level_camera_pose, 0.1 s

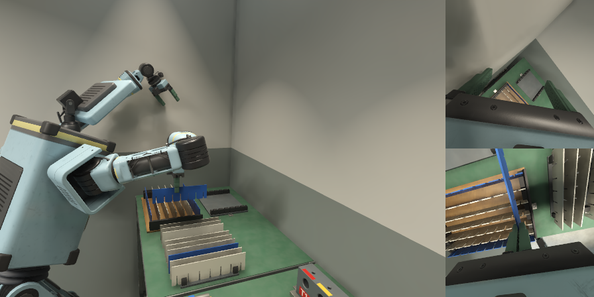R -195 420 1096, 0 100 0, 35 0 -94, 1. L -298 40 1484, 51 77 38, 79 -25 -56, 110. Base. Camera 580, 1 20 98, 100 -3 0
R451605524500600500535500406001 L425510621551577538579475444110 B500500500

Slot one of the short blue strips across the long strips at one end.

R446605536500600500535500406000 L425510621551577537579475444110
